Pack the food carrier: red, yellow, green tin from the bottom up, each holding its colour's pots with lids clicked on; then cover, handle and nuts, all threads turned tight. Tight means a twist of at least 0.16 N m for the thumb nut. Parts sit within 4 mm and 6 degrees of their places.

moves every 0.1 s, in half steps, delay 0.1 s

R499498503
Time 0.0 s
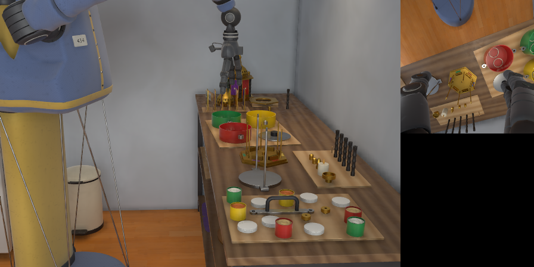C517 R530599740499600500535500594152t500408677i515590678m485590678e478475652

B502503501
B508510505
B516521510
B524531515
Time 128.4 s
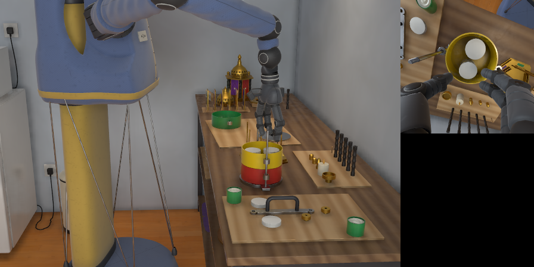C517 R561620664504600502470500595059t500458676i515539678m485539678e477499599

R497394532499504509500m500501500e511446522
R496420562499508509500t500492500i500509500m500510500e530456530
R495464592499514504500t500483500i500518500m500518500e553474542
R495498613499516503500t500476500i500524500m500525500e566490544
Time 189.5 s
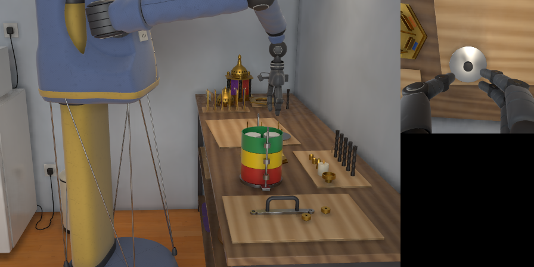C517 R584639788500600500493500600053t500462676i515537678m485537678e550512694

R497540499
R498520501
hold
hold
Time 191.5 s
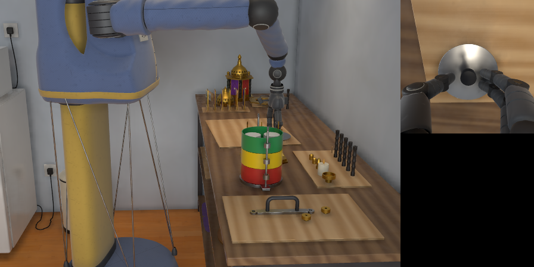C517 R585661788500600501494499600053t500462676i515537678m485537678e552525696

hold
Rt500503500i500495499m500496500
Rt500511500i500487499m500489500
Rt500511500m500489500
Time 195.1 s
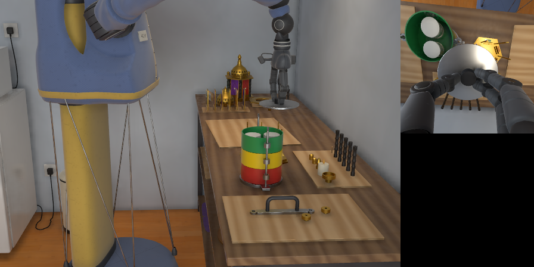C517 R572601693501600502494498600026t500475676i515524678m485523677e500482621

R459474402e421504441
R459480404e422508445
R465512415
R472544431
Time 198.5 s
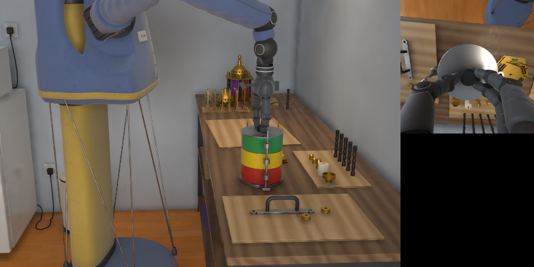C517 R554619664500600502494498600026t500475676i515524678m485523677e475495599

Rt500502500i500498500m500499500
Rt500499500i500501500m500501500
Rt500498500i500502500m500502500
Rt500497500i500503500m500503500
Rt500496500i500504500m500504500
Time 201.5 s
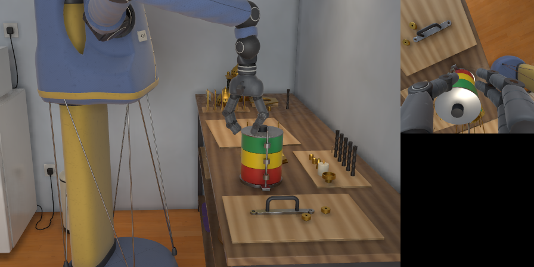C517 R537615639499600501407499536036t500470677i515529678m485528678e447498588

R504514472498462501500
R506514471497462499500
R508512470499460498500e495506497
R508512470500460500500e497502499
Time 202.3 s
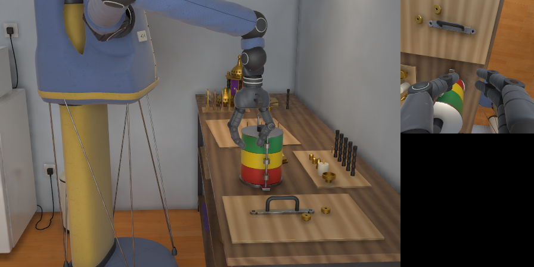C517 R540622625499600500402499479036t500470677i515529678m485528678e446503586

R518514471500462500500
R518514471500462500500
R518514471497460499500
R520514471497462499500e510518499
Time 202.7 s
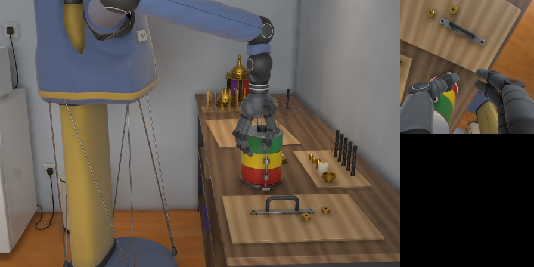C517 R544626618498600500412499453036t500470677i515529678m485528678e448504587

R522514470499462498500e512528498
R520514471500462500500
R520514471499460498500
R523512472497460499500
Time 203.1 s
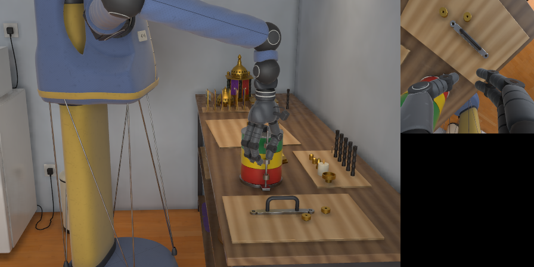C517 R549629612499600500429499430036t500470677i515529678m485528678e451507587

R523514472497462499500
R522514470500462500500e517522501
R520514469500462500500e515528500
R520514469499462498500e520516504
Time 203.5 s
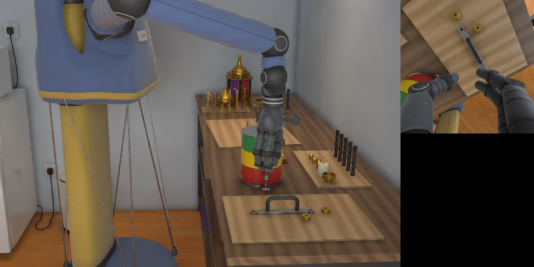C517 R554633606499600500449499414036t500470677i515529678m485528678e454508587

R522514470497462499500
R523512472497462499500
R523512472499462498500
R521514473499462498500
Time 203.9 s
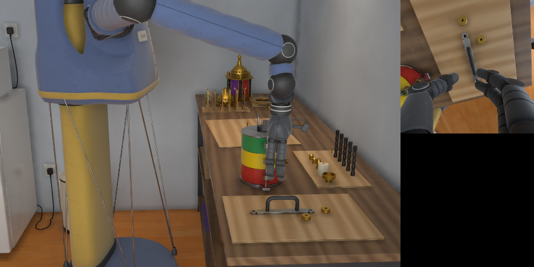C517 R558637599499600499474499403036t500470677i515529678m485528678e458510589

R517514474498466501500
R514514479498474501500
R509516489499484498500e515526502
R503518497499492498500e503530497
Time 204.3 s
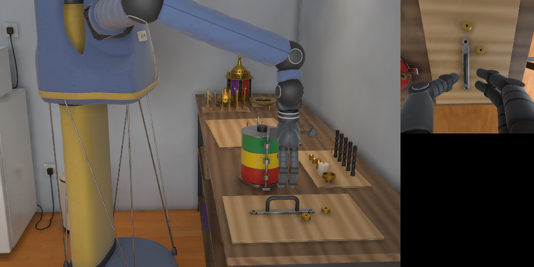C517 R563640593499600499499499400036t500470677i515529678m485528678e463510590

R497510499e501522497
hold
hold
R499496504500498500500
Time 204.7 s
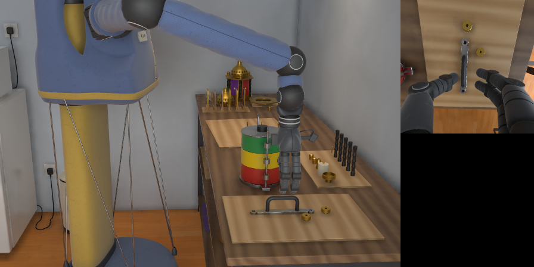C517 R563643592500600499502499400036t500470677i515529678m485529678e463514589

hold
R499496503500500500500
hold
hold
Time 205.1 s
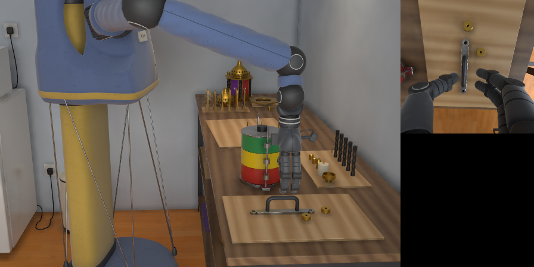C517 R563643592500600499503499400036t500470677i515529678m485529678e463514590

R499496503
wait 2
R491510511
R484524517500498500500
R486532517
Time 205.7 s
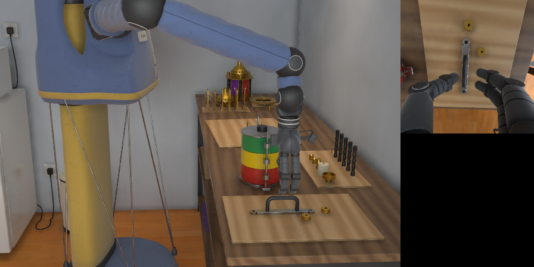C517 R562645593500600499503499400036t500470677i515529678m485529678e463514589

R493532511
R497526505
R499518503
hold
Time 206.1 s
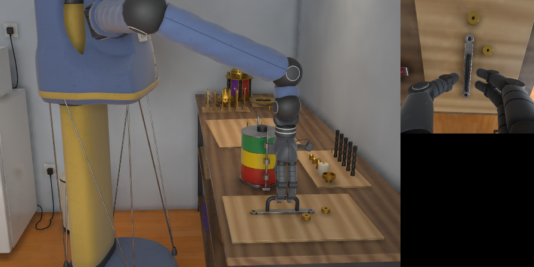C517 R561652595499600500504500400036t500470677i515529678m485529678e463517589

R499500503
hold
hold
Rt500505500i500496500m500496500
Rt500506500i500495500m500495500
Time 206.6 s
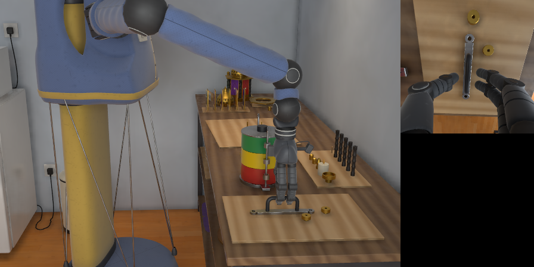C517 R561653595500600500504500400036t500470677i515529678m485528678e463518589

Rt500506500i500495500m500495500
Rt500506500i500495500m500495500
Rt500506500i500495500m500495500
Rt500506500i500495500m500495500
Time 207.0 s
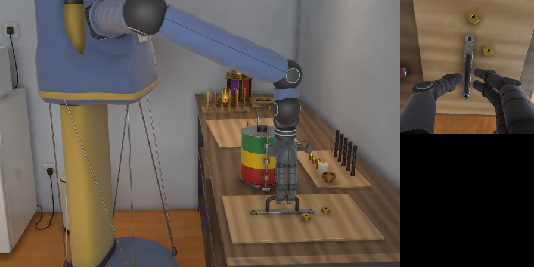C517 R561653595500600500504500400021t500479677i515522678m485522678e463518589

Rt500506500i500495500m500495500
Rt500506500i500495500m500495500
Rt500506500i500495500m500495500
Rt500503500i500495500m500495500
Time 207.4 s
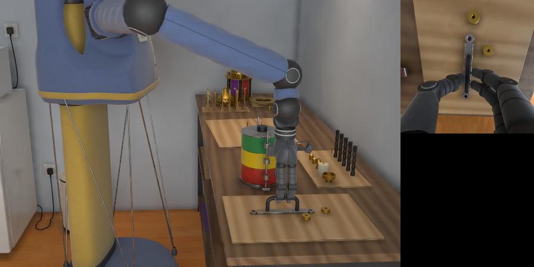C517 R561653595500600500504500400010t500485677i515517678m485517678e463518589

Rt500502499i500499500m500499500
Rt500506497i500497498m500497498
Rt500510495i500495497m500494497
Rt500511495i500493497m500492497
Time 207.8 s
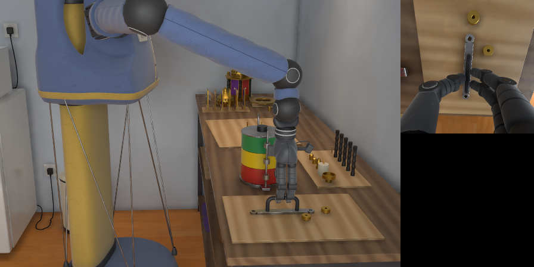C517 R561653595500600500504500400007t500486677i515516678m485516678e463518589

R497492503
R497478503
R495462506
R482448522500512500500
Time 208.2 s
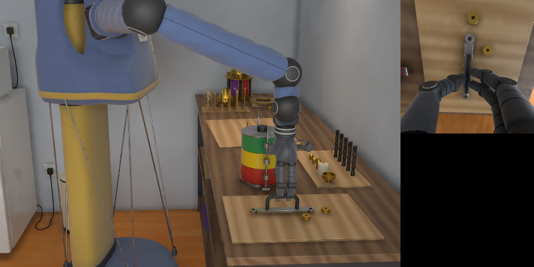C517 R561650595500600500504500400007t500487676i515516678m485516678e463518589

R466440540500526500500
R456440554500534500500
R450444560500538500500e461488489
R448446562501540502500
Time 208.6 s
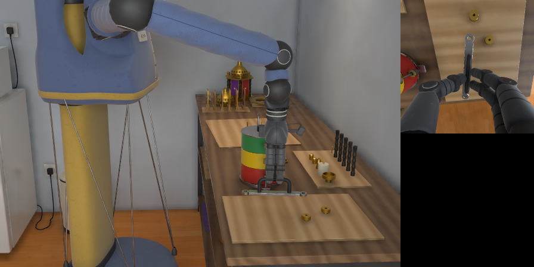C517 R553638605501600499481499402007t500487676i515516678m485516678e452514586

R448446562501540502500
R450448562501540502500
R450448562503540501500
R452448561503540501500
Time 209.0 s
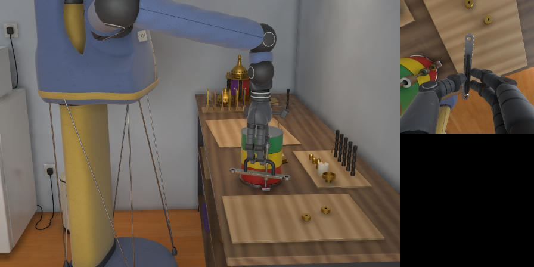C517 R544628616500600499457499410007t500487676i515516678m485516678e446513585

R455448564501540502500
R461448564501540502500e489488499
R468450565503540501500e494484502
R478448563503540501500e504474505
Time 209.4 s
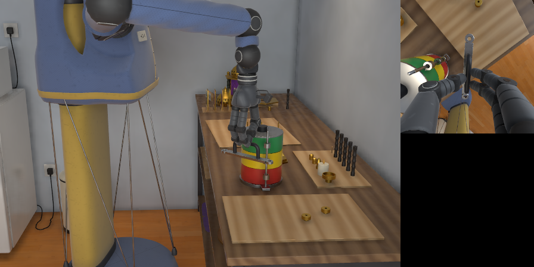C517 R535618628500600499433499426007t500487676i515516678m485516678e441512584

R484450564503540501500e514462510
R495452564501540502500e525458513
R506454565501540502500e534462516
R521454567503538501500e545450524
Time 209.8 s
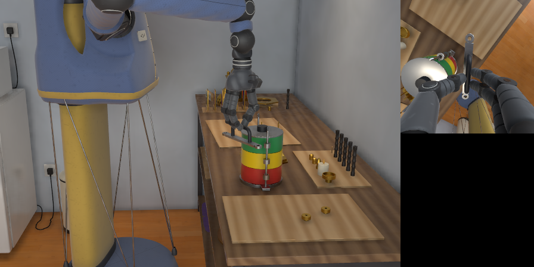C517 R533609641500600499414499448007t500487676i515516678m485516678e443504585

R535456565503538501500e553440529
R545456563500540500500e563448533
R549460562500538500500e565464534
R547464557502534499500e556472531
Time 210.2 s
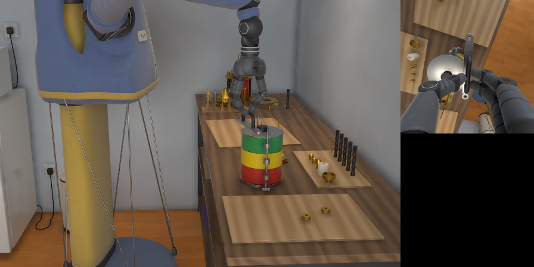C517 R541600654499600499403499475007t500487676i515516678m485516678e455492592

R540472546502528499500e545466530
R524486530502518499500e529468525
R512498519500510500500e517478516
R502502508t500509497m500492497e506496505
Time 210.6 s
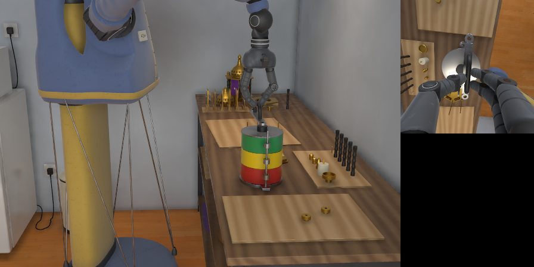C517 R549597662499600500400499492007t500487676i515516678m485516678e466484599

Re499502498
R499498503
hold
hold
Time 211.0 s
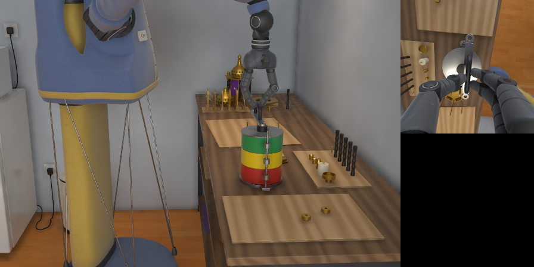C517 R549597662499600500400499493007t500487677i515516678m485516678e467483600

hold
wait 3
R512496511
R525496519
R525502519
